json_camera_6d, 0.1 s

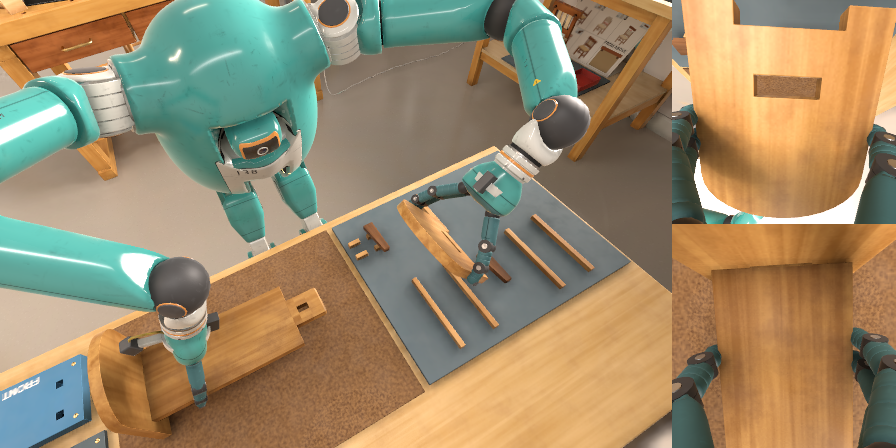R -245 235 585, -23 68 70, -45 -71 54, 114, tips 0 -65 146, 12 66 147, -12 66 147. L 175 25 578, -56 70 43, 46 70 -55, 126, tips 0 83 141, 12 -81 143, -12 -81 142. Base. Camera 1445, -8 -57 -81
{"right": {"position": [-0.245, 0.235, 0.585], "rotation": [-0.860, 0.195, -0.471, -0.455, -0.710, 0.537], "gripper": 0.114, "thumb": [0.000, -0.065, 0.146], "index": [0.012, 0.066, 0.147], "middle": [-0.012, 0.066, 0.147]}, "left": {"position": [0.175, 0.025, 0.578], "rotation": [0.691, 0.108, 0.715, 0.457, 0.701, -0.547], "gripper": 0.126, "thumb": [0.000, 0.083, 0.141], "index": [0.012, -0.081, 0.143], "middle": [-0.012, -0.081, 0.142]}, "base": [0.000, 0.000, 0.000]}

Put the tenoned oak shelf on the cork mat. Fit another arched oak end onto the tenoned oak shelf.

{"right": {"position": [-0.245, 0.233, 0.583], "rotation": [-0.860, 0.194, -0.471, -0.455, -0.710, 0.537], "gripper": 0.099, "thumb": [0.000, -0.029, 0.147], "index": [0.012, 0.038, 0.149], "middle": [-0.012, 0.036, 0.149]}, "left": {"position": [0.121, 0.041, 0.577], "rotation": [0.572, 0.237, 0.785, 0.458, 0.702, -0.546], "gripper": 0.126, "thumb": [0.000, 0.049, 0.151], "index": [0.012, -0.052, 0.151], "middle": [-0.012, -0.052, 0.151]}, "base": [0.000, 0.000, 0.000]}
